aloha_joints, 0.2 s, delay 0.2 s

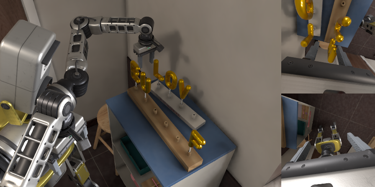R joints 121 23 -64 104 -49 115 -83, 271 -69 451, 0 0 -100, 0 -100 0, 110. L joints 73 126 -68 104 102 -95 -48, 166 586 249, 0 0 -100, -48 -88 0, 52. Torso joints 483. Base. Camera 643 -347 1144, -33 60 -73, 88 47 0
[1.271, 2.191, -1.193, 1.821, 1.773, -1.653, -0.832, 0.48, 2.105, 0.409, -1.123, 1.821, -0.861, 2.006, -1.449, 1.00, 0.483, 0.000, 0.000, 0.000]

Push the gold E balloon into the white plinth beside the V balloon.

[1.310, 2.360, -1.255, 1.889, 1.789, -1.645, -0.964, 0.48, 2.105, 0.409, -1.124, 1.820, -0.862, 2.006, -1.450, 1.00, 0.483, 0.000, 0.000, 0.000]
